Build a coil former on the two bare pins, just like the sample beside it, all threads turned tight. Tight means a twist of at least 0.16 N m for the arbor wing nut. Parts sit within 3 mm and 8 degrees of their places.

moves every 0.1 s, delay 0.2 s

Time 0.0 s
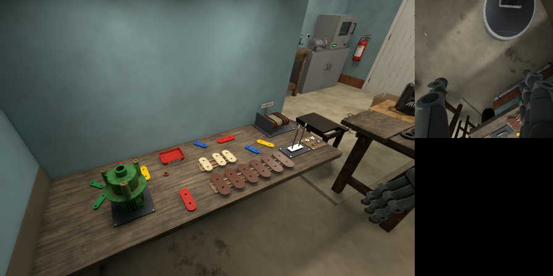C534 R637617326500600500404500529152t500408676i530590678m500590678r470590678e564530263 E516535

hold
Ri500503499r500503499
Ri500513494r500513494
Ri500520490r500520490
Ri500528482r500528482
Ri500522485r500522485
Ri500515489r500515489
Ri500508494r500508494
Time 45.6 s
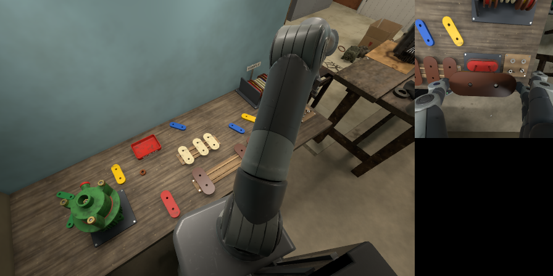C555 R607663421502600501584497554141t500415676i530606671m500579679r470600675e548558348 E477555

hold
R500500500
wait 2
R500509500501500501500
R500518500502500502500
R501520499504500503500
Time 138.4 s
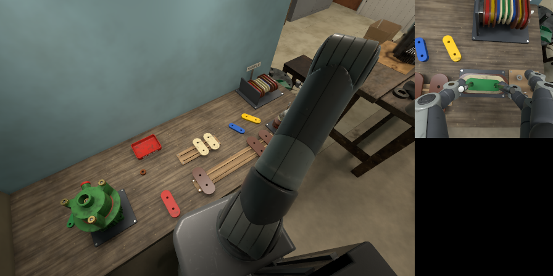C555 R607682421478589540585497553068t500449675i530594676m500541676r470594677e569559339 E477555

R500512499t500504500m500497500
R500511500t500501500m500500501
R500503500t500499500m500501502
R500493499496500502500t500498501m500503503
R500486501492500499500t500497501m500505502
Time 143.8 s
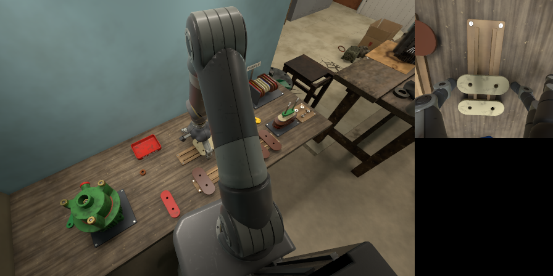C555 R491705384500600501446499584117t500429676i530625657m500569678r470624657e503547340 E477555

Rt500503500m500495500
Rt500503500m500499500
Rt500501500i500499501m500496500
Rt500505501i500497503m500490501r500497502
Rt500508501i500493506m500484501r500493506
Ri500491507r500492507
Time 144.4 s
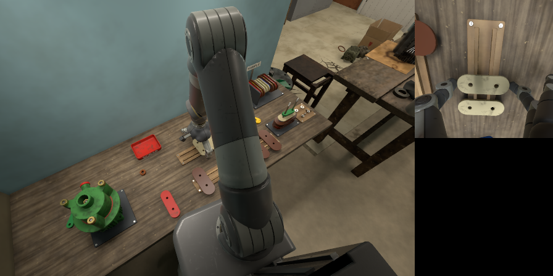C555 R491705384500600501446499584111t500430676i530624657m500565678r470624657e503547340 E477555

R500499500t500511500i500492507m500485500r500492506
R500490500i500492506r500492506
R502480501500501501500t500511501i500492505r500492506
R512469503500505501500i500492505m500485500r500492505
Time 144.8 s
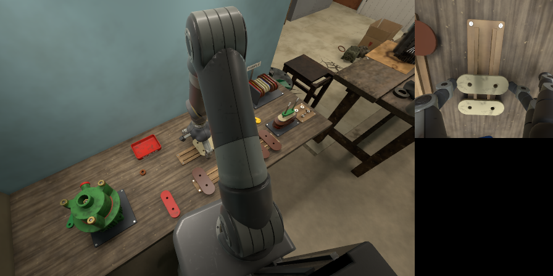C555 R491704384500600501446499584109t500431676i530615665m500563678r470615665e503547340 E477555

R524461506500509500500i500492505r500492505
R535458509500512500500i500492505r500496502
R541459511500515500500i500492505r500495503
R544460512499517500500r500495503
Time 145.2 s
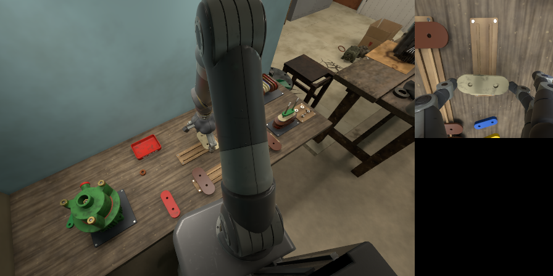C555 R499689386499600502454498589109t500431676i530606671m500563678r470606671e508539332 E477555

R544459512499517500500
R544460512499517499500
R545460513500517499500
R548464513500518499500
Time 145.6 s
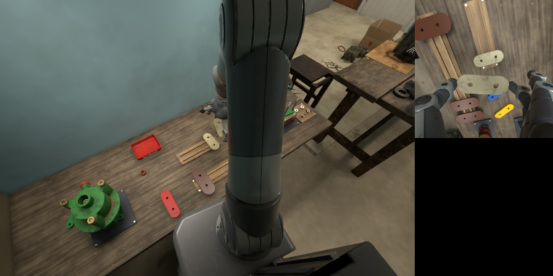C555 R518671390499600501478498598109t500431676i530599675m500563678r470601674e517532321 E477555

R550469513499519500500
R553476515499520500500
R556483516500521499500
R558490515500522499500
